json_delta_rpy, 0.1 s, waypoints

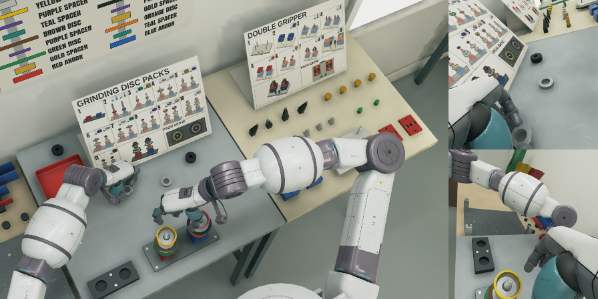R 563 23 194, -13 12 -98, 63 77 1, 45, tips 22 13 152, 21 103 153, 9 55 92. L 798 70 7, -15 -9 -98, -50 86 0, 15, tips 25 -33 133, 26 -82 135, 9 -54 87. Base. Camera 86 334 1676, 36 -33 -87, -50 -86 11

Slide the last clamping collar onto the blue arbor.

{"right": {"position": {"x": 26.6, "y": -73.4, "z": -10.0}, "rotation": {"roll": -0.4, "pitch": 0.7, "yaw": -0.2}, "grip": 0.39, "thumb": {"thumb_x": 0.2, "thumb_y": 0.2, "thumb_z": -0.2}, "index": {"index_x": 0.0, "index_y": -0.1, "index_z": -0.1}, "middle": {"middle_x": 0.0, "middle_y": -0.2, "middle_z": 1.3}}, "left": {"position": {"x": -25.9, "y": 15.1, "z": 40.0}, "rotation": {"roll": -0.2, "pitch": -0.2, "yaw": -0.3}, "grip": 0.01, "thumb": {"thumb_x": 0.8, "thumb_y": -12.2, "thumb_z": -4.4}, "index": {"index_x": 2.1, "index_y": 13.2, "index_z": -5.5}, "middle": {"middle_x": 0.0, "middle_y": 0.0, "middle_z": -4.0}}, "base": {"forward": 0.0, "left": 0.1, "turn_left": 0.0}}
